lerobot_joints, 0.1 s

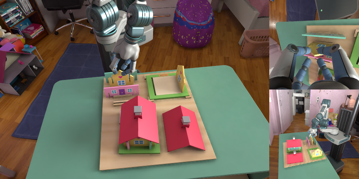R joints 33 -62 0 139 27 55 -20, 400 -91 150, -11 -36 -93, 86 44 -27, 33, tips 0 -26 158, 26 0 158, 0 26 158, -27 0 157. Torso joints 564. Camera 970 -201 683, -61 19 -77, 35 94 -5
{"j1.pos": 32.5, "j2.pos": -62.4, "j3.pos": -0.4, "j4.pos": 139.3, "j5.pos": 26.6, "j6.pos": 54.6, "j7.pos": -19.6, "grip.pos": 21, "thumb_x.pos": 0.0, "thumb_y.pos": -26.5, "thumb_z.pos": 157.6, "index_x.pos": 26.0, "index_y.pos": 0.0, "index_z.pos": 157.6, "middle_x.pos": 0.0, "middle_y.pos": 25.8, "middle_z.pos": 157.5, "ring_x.pos": -26.6, "ring_y.pos": 0.0, "ring_z.pos": 157.3, "t1.pos": 564.2}

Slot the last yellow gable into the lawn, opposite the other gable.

{"j1.pos": 37.1, "j2.pos": -67.2, "j3.pos": 5.3, "j4.pos": 138.6, "j5.pos": 23.4, "j6.pos": 49.9, "j7.pos": -15.5, "grip.pos": 21, "thumb_x.pos": 0.0, "thumb_y.pos": -26.5, "thumb_z.pos": 157.6, "index_x.pos": 25.2, "index_y.pos": 0.0, "index_z.pos": 157.5, "middle_x.pos": 0.0, "middle_y.pos": 25.9, "middle_z.pos": 157.5, "ring_x.pos": -26.7, "ring_y.pos": 0.0, "ring_z.pos": 157.2, "t1.pos": 563.4}
